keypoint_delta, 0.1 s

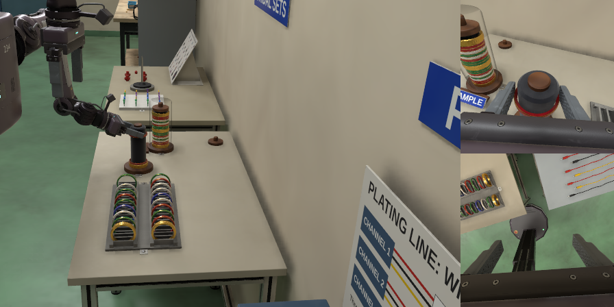R -324 310 1074, 0 100 0, -6 0 -100, 110. L -312 712 1863, 84 41 36, 39 0 -92, 68. Base. Camera 858, 2 39 92, 100 -5 0

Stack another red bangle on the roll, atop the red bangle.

R500500500 L500545499497500508502500494 B500500500
